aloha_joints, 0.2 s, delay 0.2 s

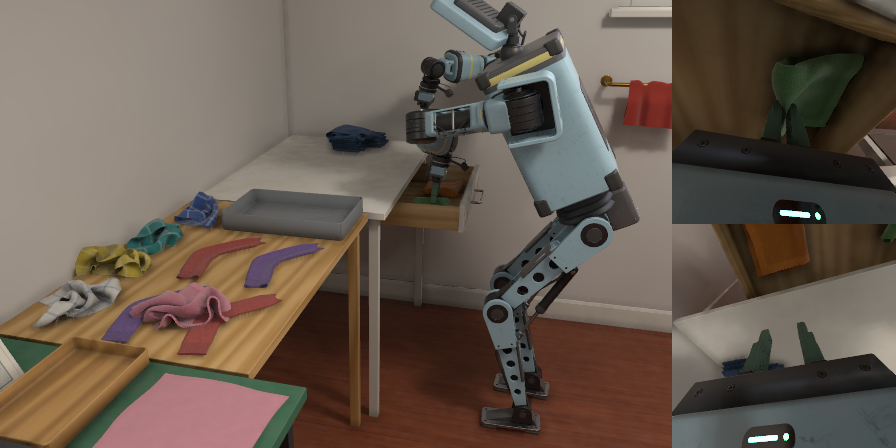R joints 126 77 -96 118 86 -84 41, 458 -392 935, 17 0 -99, 1 100 0, 37. L joints 104 -17 -112 81 73 -83 105, 359 -120 722, 14 19 -97, -3 98 19, 8. Torso joints 390. Base. Camera 2 2107 1489, 29 -89 -36, -95 -30 -2
[1.811, -0.301, -1.962, 1.406, 1.281, -1.449, 1.826, 0.08, 2.207, 1.345, -1.673, 2.057, 1.503, -1.462, 0.724, 0.33, 0.390, 0.000, 0.000, 0.000]

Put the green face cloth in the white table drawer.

[1.765, -0.314, -1.972, 1.362, 1.225, -1.373, 1.816, 0.04, 2.207, 1.345, -1.673, 2.057, 1.503, -1.462, 0.724, 0.34, 0.390, 0.000, 0.000, 0.000]
